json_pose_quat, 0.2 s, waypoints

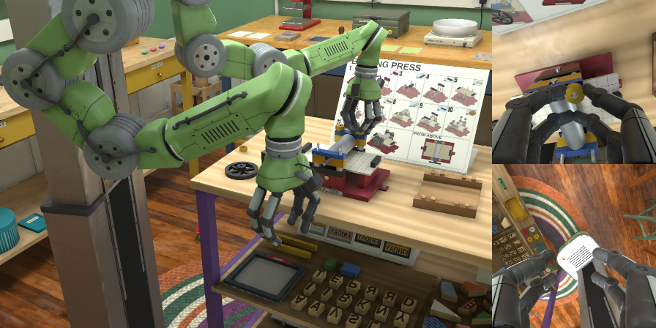R 343 -191 196, 0 0 -100, -65 -76 0, 48, tips 18 -32 146, 18 32 147, -18 32 146, -18 -32 147. L 448 444 134, -7 -10 -99, 83 -56 0, 17, tips 20 17 146, 18 -17 146, -18 -6 142, -18 5 142. Base. Camera 479 -991 715, -22 87 -43, 97 22 -4
{"right": {"position": [0.343, -0.191, 0.196], "rotation": [0.001, 0.938, -0.348, 0.001], "gripper": 0.048, "thumb": [0.018, -0.032, 0.146], "index": [0.018, 0.032, 0.147], "middle": [-0.018, 0.032, 0.146], "ring": [-0.018, -0.032, 0.147]}, "left": {"position": [0.448, 0.444, 0.134], "rotation": [0.026, 0.882, 0.468, -0.053], "gripper": 0.017, "thumb": [0.020, 0.017, 0.146], "index": [0.018, -0.017, 0.146], "middle": [-0.018, -0.006, 0.142], "ring": [-0.018, 0.005, 0.142]}, "base": [0.000, 0.000, 0.000]}

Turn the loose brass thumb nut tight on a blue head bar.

{"right": {"position": [0.342, -0.192, 0.196], "rotation": [0.000, 0.936, -0.352, 0.002], "gripper": 0.047}, "left": {"position": [0.446, 0.440, 0.135], "rotation": [0.027, 0.880, 0.471, -0.052], "gripper": 0.018, "index": [0.018, -0.017, 0.145], "ring": [-0.018, 0.006, 0.141]}, "base": [0.000, 0.000, 0.001]}
